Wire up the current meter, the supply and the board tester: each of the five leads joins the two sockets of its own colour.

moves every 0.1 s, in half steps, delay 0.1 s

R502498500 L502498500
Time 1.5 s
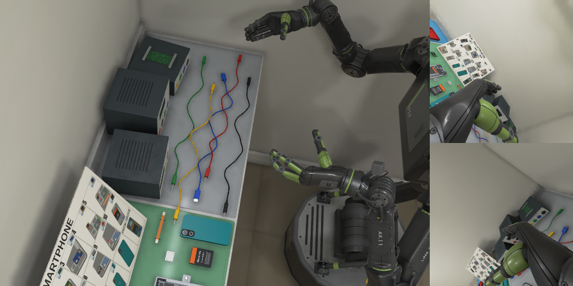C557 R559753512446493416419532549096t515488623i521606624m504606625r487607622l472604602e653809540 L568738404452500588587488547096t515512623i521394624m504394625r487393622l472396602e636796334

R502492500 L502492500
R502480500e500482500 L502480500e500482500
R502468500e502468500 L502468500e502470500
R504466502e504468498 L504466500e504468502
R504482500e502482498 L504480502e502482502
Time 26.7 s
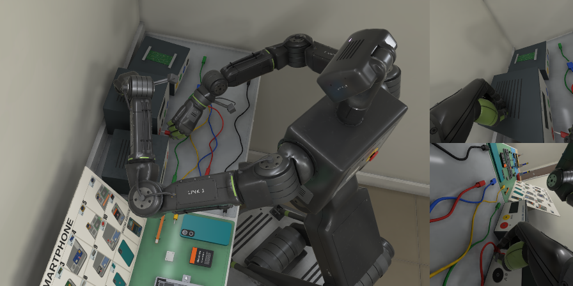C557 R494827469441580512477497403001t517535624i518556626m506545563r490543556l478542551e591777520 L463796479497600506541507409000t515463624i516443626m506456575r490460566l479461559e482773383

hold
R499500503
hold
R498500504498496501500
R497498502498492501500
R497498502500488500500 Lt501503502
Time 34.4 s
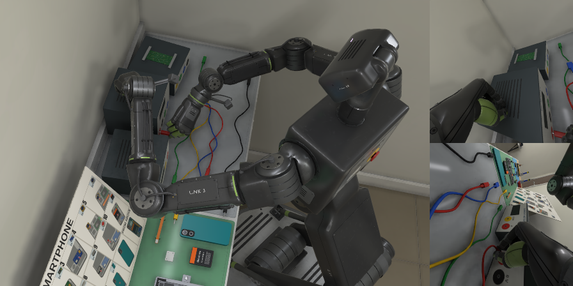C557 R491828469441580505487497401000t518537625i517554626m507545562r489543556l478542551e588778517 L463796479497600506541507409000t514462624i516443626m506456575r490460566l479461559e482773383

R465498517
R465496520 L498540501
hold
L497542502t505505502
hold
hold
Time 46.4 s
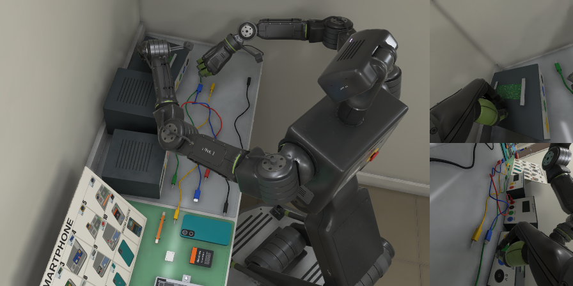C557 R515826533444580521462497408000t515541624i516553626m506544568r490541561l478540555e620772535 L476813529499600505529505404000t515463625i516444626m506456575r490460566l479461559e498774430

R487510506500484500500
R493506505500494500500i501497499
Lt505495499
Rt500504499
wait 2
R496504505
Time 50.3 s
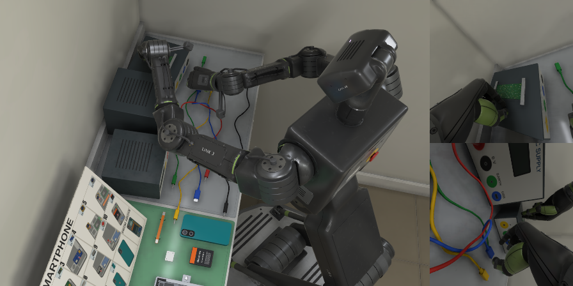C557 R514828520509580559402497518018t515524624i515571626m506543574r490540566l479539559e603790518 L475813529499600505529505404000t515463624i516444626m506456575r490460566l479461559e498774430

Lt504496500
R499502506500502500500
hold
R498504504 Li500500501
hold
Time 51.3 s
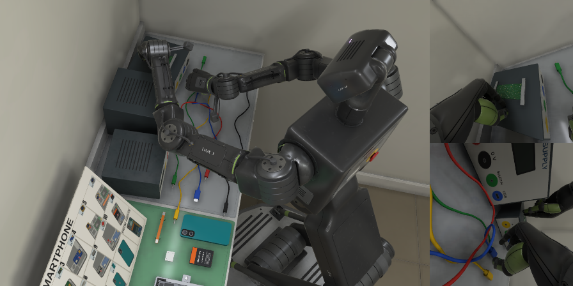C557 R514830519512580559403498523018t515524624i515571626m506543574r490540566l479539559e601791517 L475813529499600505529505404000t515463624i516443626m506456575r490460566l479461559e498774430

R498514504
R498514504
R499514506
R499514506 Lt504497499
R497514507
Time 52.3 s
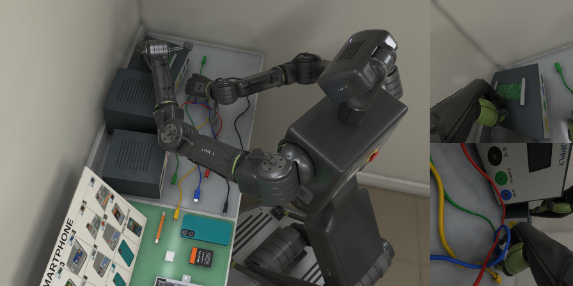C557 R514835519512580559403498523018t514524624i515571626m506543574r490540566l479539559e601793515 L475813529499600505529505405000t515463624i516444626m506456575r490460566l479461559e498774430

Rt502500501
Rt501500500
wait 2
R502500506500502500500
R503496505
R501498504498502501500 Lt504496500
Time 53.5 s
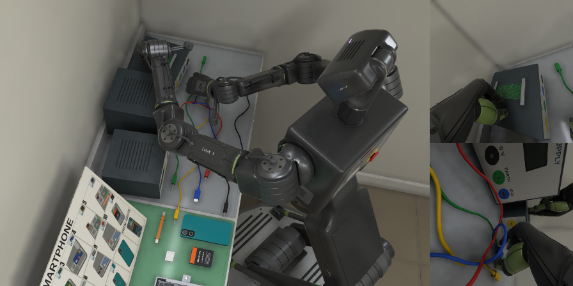C557 R515834519513580559403497525013t515527624i515567626m506543574r490540566l479539559e602793515 L476813529499600505529505404000t515463625i516444626m506456575r490460566l479461559e498774431

Rt500504500i501494500
Ri501494500
Rt500503500i501494500
Rt500503500i501494500
Rt499504500i500494500 Lt504498499
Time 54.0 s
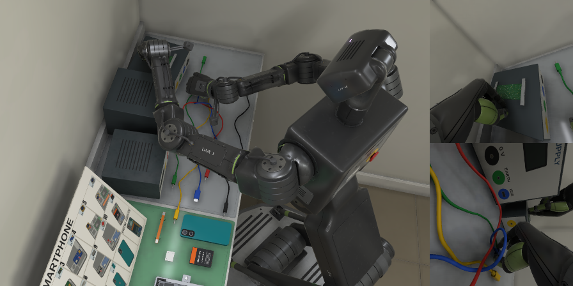C557 R515834519513580559403497525005t515531624i516559626m506543574r490540566l479539559e602793515 L476813529499600505529505404000t515463625i516444626m506456575r490460566l479461559e498774431

Rt500504500i500498499
Rt500503499i500494498
Rt501506498i501491497m500500498r500500498l500500499
Ri501491497m500500497l500500498
Rt500506498i501492497m500500497r500500497l500500497
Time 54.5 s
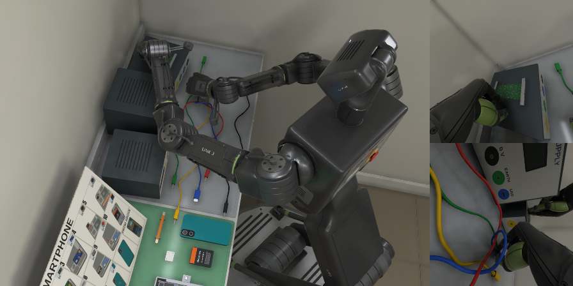C557 R515834519513580559403497525000t516536623i517552625m506544573r490540564l479539558e602793515 L476813529499600505529505404000t515463624i516444626m506456575r490460566l479461559e498774431

Rt500504499i501495498m500500497r500500497
Rm500500497r500500497l500500498
Rm500500497r500500497l501501498
R499502506500498500500m500500497r500500497l501501498
R499498506500492500500m500500497l500501498
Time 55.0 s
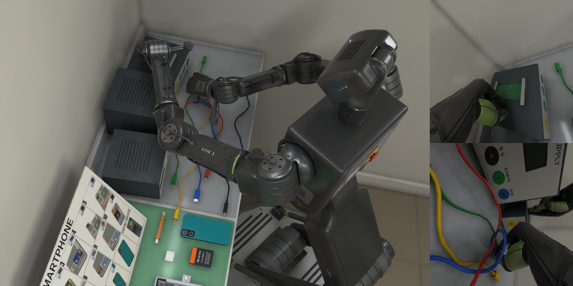C557 R515833519512580559403497524000t515536623i517551624m506544568r491540560l479540555e602793516 L476813529499600505529505404000t515463624i516444626m506456575r490460566l479461559e498774431

R501492504500484500500m500500497r500501498l500500498
R501484504500476500500m500500497l500500498 Lt505497500
R502480506500468500500t500504499i500496499r499501498l500501498
R502478506499464498500t501506498i501495498m500501498r499501498
R502484506497470499500t500501502i500501502m500500509r500499508l500499507
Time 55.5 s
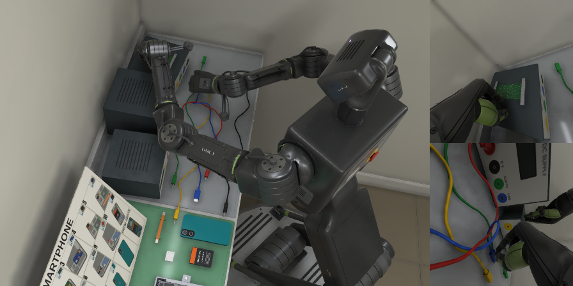C557 R515829519498580561400497500000t515537623i517549624m506544564r490541557l478541552e609789522 L476813529499600505529505404000t515463624i516444626m506456575r490460566l479461559e498774430

R499492506t500501501r500499509
Rt500502501
R498502504500500500500t500506500m500500503
hold
Rt500505499i500497499 Lt504496500
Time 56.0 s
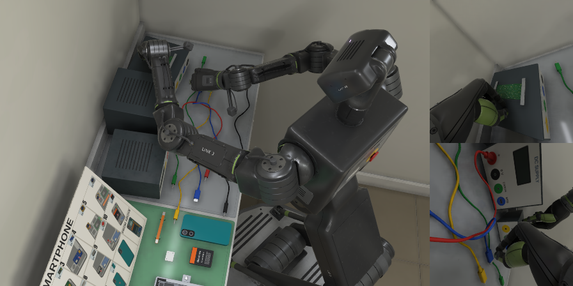C557 R515827520494580560400497494000t515539625i517551625m506543574r490540566l479539559e611788524 L475813529499600505529505404000t515463624i516444626m506456575r490460566l479461559e498774431

Ri500497499m500500498r500500498l500500499
hold
Rl501500498
Ri500498500
Rl501500500
Rt501505498i501497499
Rt501506498i501495498m500500498r500501499l500500499
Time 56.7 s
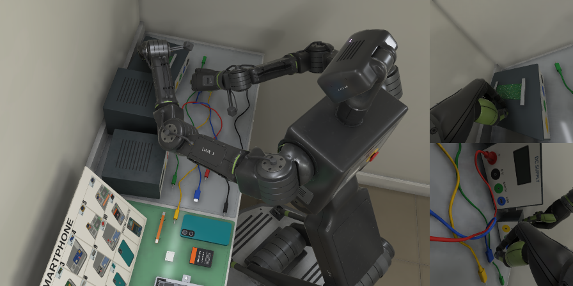C557 R515827520494580560400497494000t515539625i517551625m506543572r490540564l479539558e611788524 L476813529499600505529505404000t515463625i516444626m506456575r490460566l479461559e498774431

R496504505500506500500t501503499i501498499m500500499l500500499
R496506508500516500500t500495500i499506501m500500501r500501500l500500501 Lt505497500
R497508509499524498500t500487500i498516500m500500503r500500502
R496508508499526498500t500485500i498517500m500500503
R496510508499526498500l500500501
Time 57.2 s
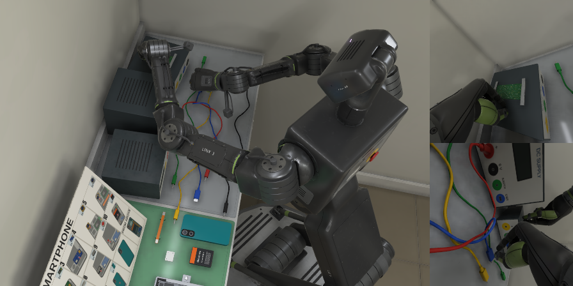C557 R515828520502580560400497507003t515533624i516560626m506543573r490541565l479539559e607790520 L476813529499600505529505404000t515463625i516444626m506456575r490460566l479461559e498774431

R496510508500524500500r500500501
R497510507500518500500 Lt504498499
R497512507
R497514507
R499514506
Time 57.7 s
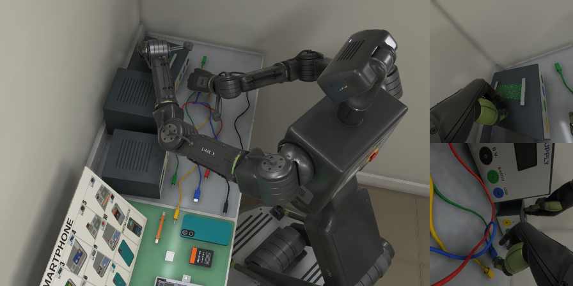C557 R515831521511580559402497522017t515524624i515569625m506543574r490541566l479539559e604792517 L475813529499600505529505404000t515463624i516444626m506456575r490460566l479461559e498774431

R498514504
R498514504
R498514504
R498514504 Lt504497500
R498514504
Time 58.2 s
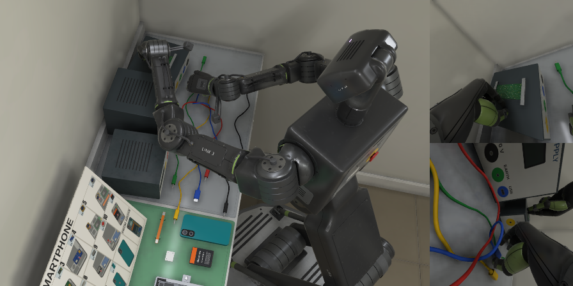C557 R515834521511580559402497522017t515524624i515569625m506543574r490541566l479539559e604793516 L475813529499600505529505404000t515463624i516444626m506456575r490460566l479461559e498774430

R498514504
R498502504
hold
Rt502500500
Rt501500500
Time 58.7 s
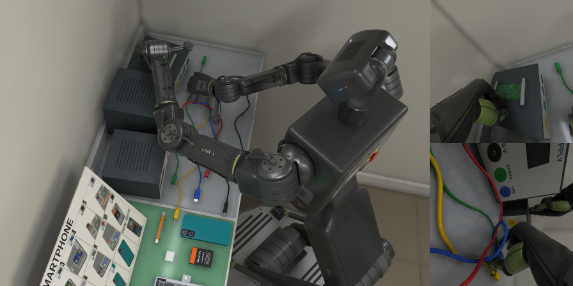C557 R515834521511580559402497522017t515524624i515569625m506543574r490541566l479539559e604794516 L475813529499600505529505404000t515463624i516444626m506456575r490460566l479461559e498774430

R499502506
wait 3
R499502506499502498500t500502500i500497500
Rt500505500i500495500
Ri500495500
Rt500504500i500495500
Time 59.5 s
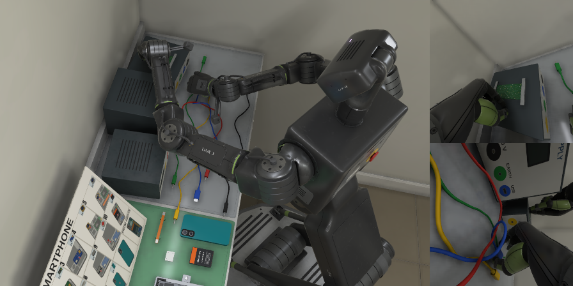C557 R515834521512580559403498523012t515527624i515566626m506543574r490541566l479539559e604793516 L475813529499600505529505404000t515463624i516444626m506456575r490460566l479461559e498774431

Rt500504500i500495500
Rt500504500i501495500
Rt500504500i501494500 Lt504496501
Rt500501500i501497500
Rt500508498i501490497m500500499r500500499l500500499 Lt504496500
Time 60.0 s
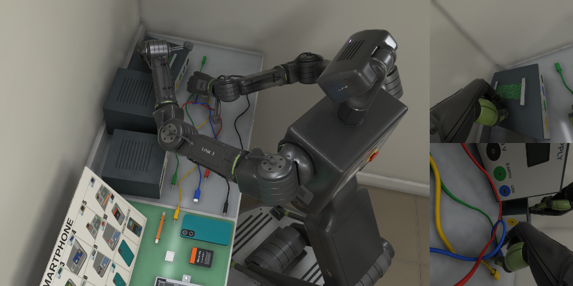C557 R515834521512580559403498523006t515531625i516561626m506543574r490541566l479539559e604793516 L475813529499600505529505404000t515463625i516444626m506456575r490460566l479461559e498774431

Rt501515495i502483494m500500497r500500497l500500497
Rt501519494i503480492l501500497 Lt504497499
Rm500500497r500500497
Rm500500497r500500497l501501498 Lt504498499
Rm500500497l500500498
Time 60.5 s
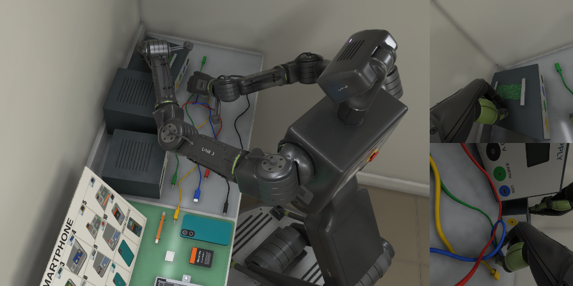C557 R515834521512580559403498523004t514533624i516559626m507544571r490540563l479539556e604793516 L476813529499600505529505404000t515463625i516444626m506456575r490460566l479461559e498774431

Rm500500497r500500497l500500498
Rt503518494m500500497r500500497l500500498
R499500506498494501500 L502548499
R501494504498486501500m500500497r500501497l500501498
R501488504500478500500
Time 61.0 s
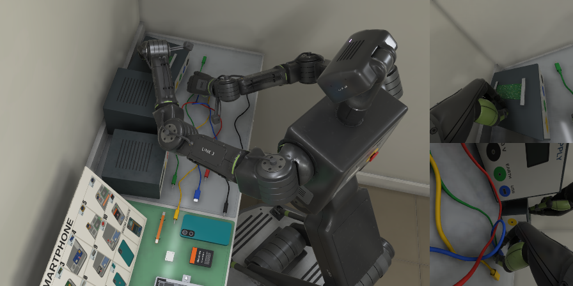C557 R515834521510580559402497519004t514533624i516559626m507544567r490540559l479540553e605793517 L475813529499600505529505404000t515463624i516444626m506456575r490460566l479461559e498774430

R501482504500470500500m500500497l500501498
R502480506500466500500
R503478508500464500500m500501498r499501499l500501499
R504482509499464498500
R504486512497464499500
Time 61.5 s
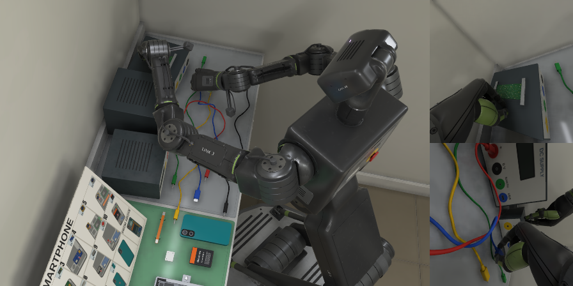C557 R516828522492580560401497490004t514533624i516559626m507545563r490542556l478542551e614787525 L475813529499600505529505404000t515463624i516444626m506456575r490460566l479461559e498774430

R503490515497464499500
R505492518499466498500
R505494521500466500500
R506496523498464501500e529454528
R507498524497464499500
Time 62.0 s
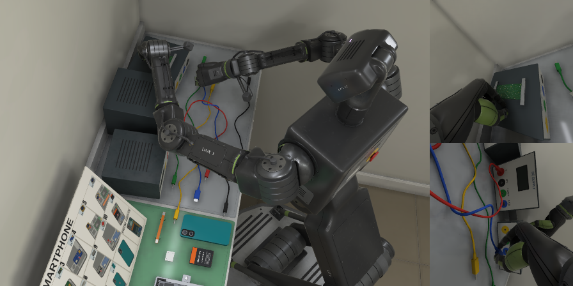C557 R517825525473580554409498458004t514533624i516559626m507545563r490542556l478542551e623778533 L476813529499600505529505404000t515463624i516444626m506456575r490460566l479461559e498774430

R507496524499464498500
R506498523499464498500
R506496523499464498500
R504498524497466499500
R502498523498468501500e503482505
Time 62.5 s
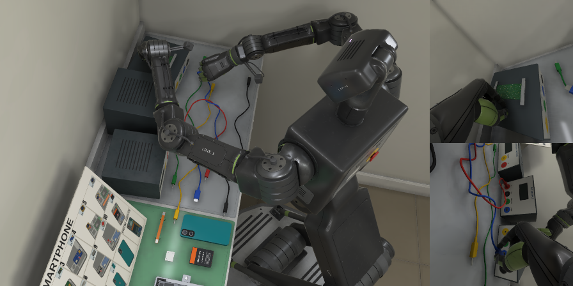C557 R519823530457580542429498430004t514533624i516559626m507545563r490542556l478542551e626763538 L476813529499600505529505404000t515463624i516444626m506456575r490460566l479461559e498774430

R498502521500466500500e499518496
R491508516499464498500
R485512513497462499500 Lt504497501
R479516512498462501500
R480516509500468500500
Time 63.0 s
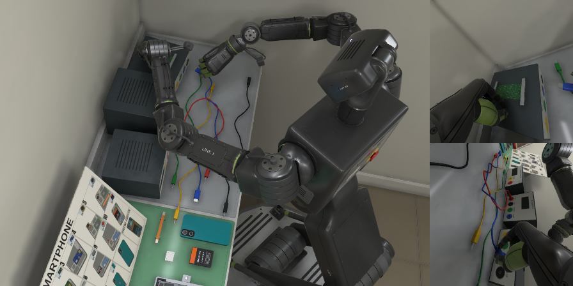C557 R517825534446580525454497411004t514533624i516559626m507545563r490542556l478542551e622770536 L476813529499600505529505404000t515463625i516444626m506456575r490460566l479461559e498774430

R483512507500476500500
R489508508500486500500
R495506506500494500500
Lt505498499
hold
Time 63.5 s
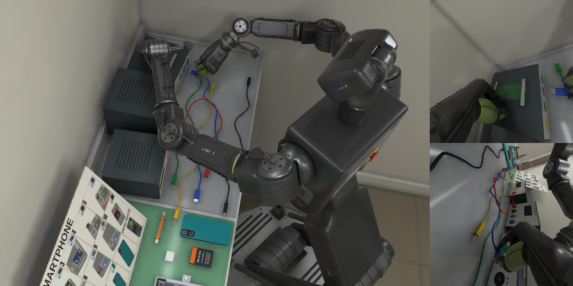C557 R514827534442580516469497405004t514533624i516559626m507545563r490542556l478542551e616773534 L476813529499600505529505404000t515463626i516444626m506456575r490460566l479461559e498774431

hold
hold
hold
R492502506501500497500
R489502508498498494500
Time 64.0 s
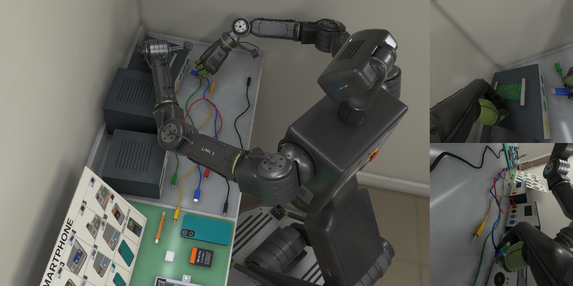C557 R514827534443580517469497405004t514533624i516559626m507545563r490542556l478542551e616773534 L476813529499600505529505404000t515463625i516444626m506456575r490460566l479461559e498774430

R489502508498498494500 Lt505498499
R489502508498498494500
R487502509500498493500
R487502509498500494500
R489502508499500496500
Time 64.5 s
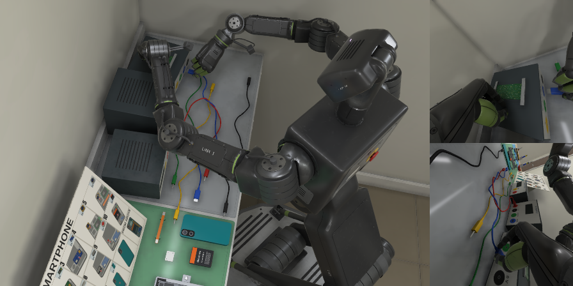C557 R511827536447584515470498405004t514533624i516559626m507545563r490542556l478542551e610771532 L475813529499600505529505404000t515464624i516444626m506456575r490460566l479461559e498774430

R487502506
R487502506 Li500500499
R487502506
R486500507 Lt505497501
R486500507
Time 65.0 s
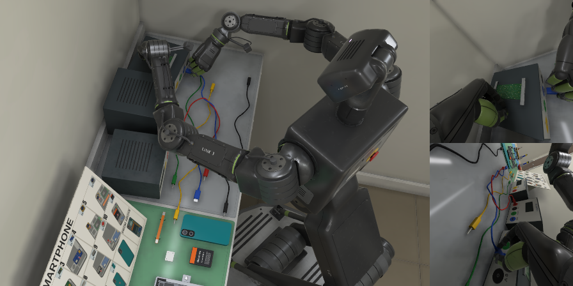C557 R509827536448584514471498404004t516533624i516559626m507545563r490542556l478542551e606771531 L476813529499600505529505404000t515463624i516444625m506456575r490460566l479461559e498774430

R489500508t500517494r500501499 Li500499501
hold
Lt505498500
hold
Rt500524491i505475489r500500501
Rt501534484i507465481
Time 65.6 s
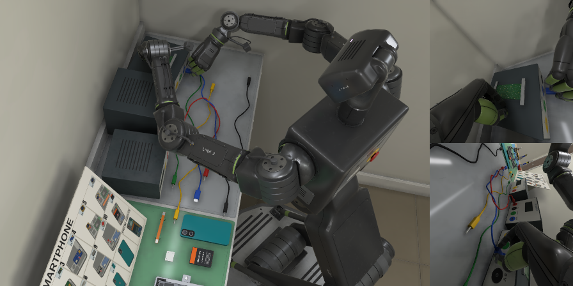C557 R509827536448584514471498404004t516533624i516559626m507545563r490543556l478542551e605771531 L476813529499600505529505405000t515462625i516443626m506456575r490460566l479461559e498774430

R489502508499502503500t501535484
R482502510501502504500i507464480r500501500
R478502510502500506500t502534484
R474502511503500508500
R471502511503502508500t504535483i506465480r500500499
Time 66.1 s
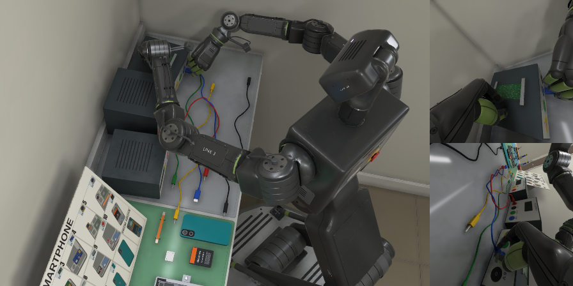C557 R508826537446582515471498404003t516534624i517559626m507545563r490543556l478542551e605772530 L476813529499600505529505405000t514462624i516443626m506456575r490460566l479461559e498774431

R472502509502502506500
R478502510502500506500 L500550500t507498500
R481502511
hold
Lt507499500
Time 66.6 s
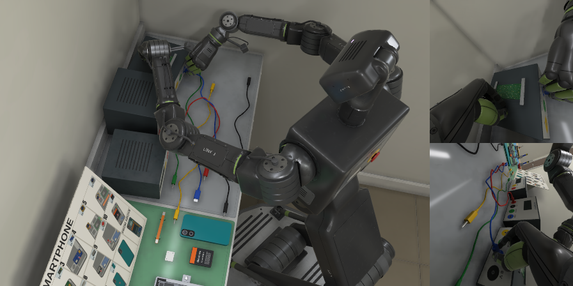C557 R506826537443581516471498404002t520534624i516559626m507545563r490543556l478542551e603772529 L476813529499600505529505405000t514462624i516443626m506456575r490460566l479461559e498774431

hold
R487504509t499521492i503477491
R497504507500502500500t500504499i501496499e510494508 Lt507499500
R502504503499500498500t500498500i499502500e513492508
R499500503t500496500i497503499
R499496503t499494500i499505499m500500502r500499501l500499501
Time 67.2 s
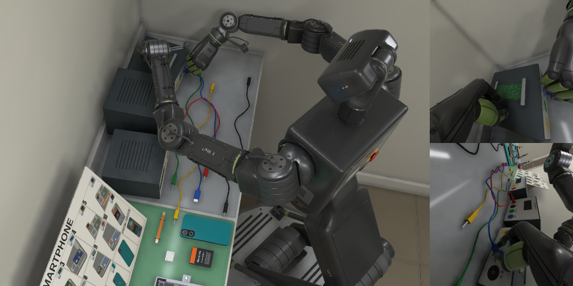C557 R506826537444581516471498404006t521532624i517562626m507545563r490543556l478542551e604771530 L475813529499600505529505405000t516464624i516443626m506456575r490460566l479461559e498774431

R508498502t496494500i498505499m500499505r500499502
R519504499t496497501i498503500m500498507r500498506l501498505
R524508496t496499500m500499508r500499504l501499504 Lt505497500
R519508496r500497505l501499506
R509506499r500498503 Lt505497500
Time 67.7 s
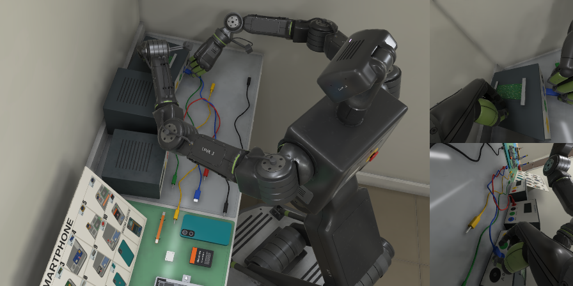C557 R511826536444581516471498404012t516527624i516566626m507543572r490541561l479540556e611771532 L475813529499600505529505404000t516464624i516443626m506456575r490460566l479461559e498774431

Rm499500502r500499503l500499504 Lt505497500
R498504504r500500502l500500502 Lt505497500
hold
R498506504498500501500i500498499r500501502
R499512498498502504500t500504499i500494498m500500499r500501500l500500499 Lt504496500
R498514494t499499500i499499500m500500501r500501501l501500500
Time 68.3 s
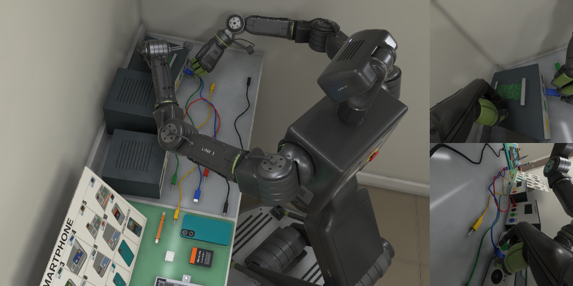C557 R511827535443581516471498404012t516527624i516565625m506543574r490540565l478539559e612773532 L475813529499600505529505404000t515463625i516443626m506456575r490460566l479461559e498774431

R499510498498502501500t500503500i500497500m500501500
R498504501t500506499i501494499m500500497r500500497l500500497
Rr500500497l500500497
Rt500502501i500498501m500500501r500500501l500500501
Rt499500501 Lt505497499
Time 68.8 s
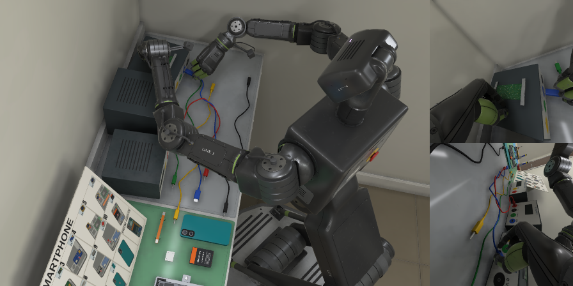C557 R511828534442580516470497405001t516534623i516558624m506543571r490540563l479539557e613773532 L476813529499600505529505404000t515463625i516443626m506456575r490460566l479461559e498774431

Rt499500501i499500501
Rt500503500i500495500
Rt500504500
Rt500504500i501495500
Rt500504500i501495500
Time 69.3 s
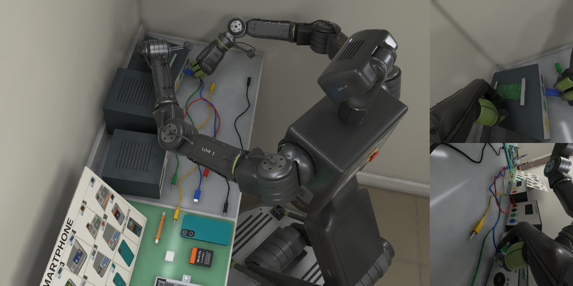C557 R511828534442580516470497405000t515536624i516556626m506544574r490540566l479539560e613773532 L476813529499600505529505404000t515463624i516443626m506456575r490460566l479461559e498774431

Rt500504500i500498500
Rt500501500
Rt500506499i501493498r500500499l500500499 Lt505496500
Rt500510497i502488496m500500497r500500497l500500497
hold
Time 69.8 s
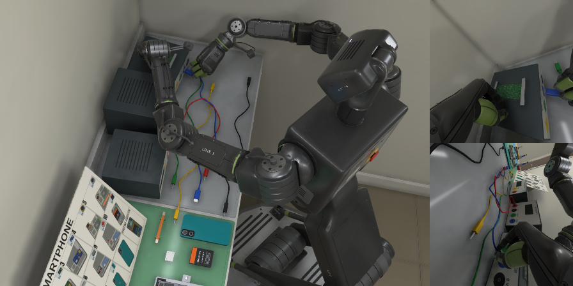C557 R511828534442580516470497405000t516538625i516554626m506544574r490540566l479539559e613773532 L476813529499600505529505404000t515463624i516443626m506456575r490460566l479461559e498774431

Rt500507498i501491498m500500497r500500497
Rt500505498i501494498m500500497r500500497l501501498
Rm500500497l501501498
Rt500506498i501494498r500501498l500501498
Rt500508498i501494498
